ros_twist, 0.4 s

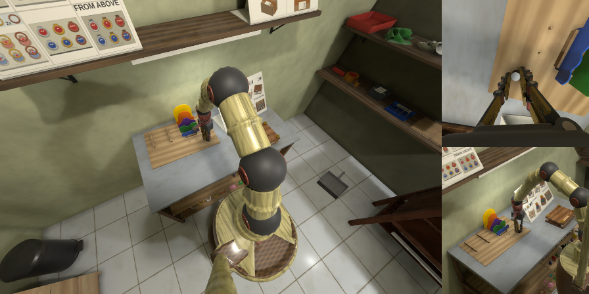R 610 -54 35, 0 0 -100, 96 28 0, 19. Base. Camera 39 157 873, 46 -26 -85, -49 -87 0

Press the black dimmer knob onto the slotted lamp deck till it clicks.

twist: {linear: {x: -0.002, y: 0.000, z: 0.051}, angular: {x: 0.00, y: 0.00, z: 0.00}}
gripper: {position: 0.000}
cmd_vel: {linear: {x: 0.000, y: 0.000}, angular: {z: 0.000}}
